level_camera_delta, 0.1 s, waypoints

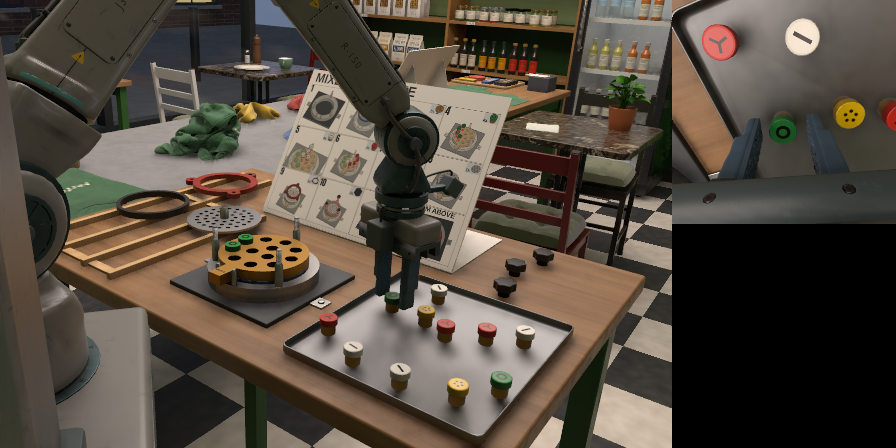R 95 405 787, 0 100 0, 61 0 -79, 38. Base. Camera 437, 1 36 93, 100 -3 0

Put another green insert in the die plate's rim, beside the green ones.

R500500500500500500462 B501500500
